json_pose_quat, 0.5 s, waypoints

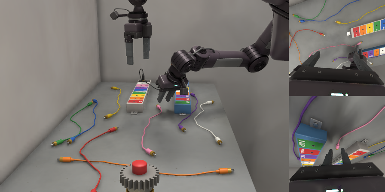R 534 -62 52, 49 -33 -81, 61 79 4, 27. L 561 97 239, 0 0 -100, 0 -100 0, 110. Base. Camera 27 1117 437, 43 -86 -28, -89 -45 -1
{"right": {"position": [0.534, -0.062, 0.052], "rotation": [0.298, 0.311, 0.899, -0.079], "gripper": 0.027}, "left": {"position": [0.561, 0.097, 0.239], "rotation": [0.000, -1.000, 0.000, 0.000], "gripper": 0.110}, "base": [0.000, 0.000, 0.000]}

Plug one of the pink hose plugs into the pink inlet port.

{"right": {"position": [0.531, -0.057, 0.043], "rotation": [0.288, 0.273, 0.914, -0.086]}, "left": {"rotation": [0.001, -1.000, 0.000, 0.001]}}
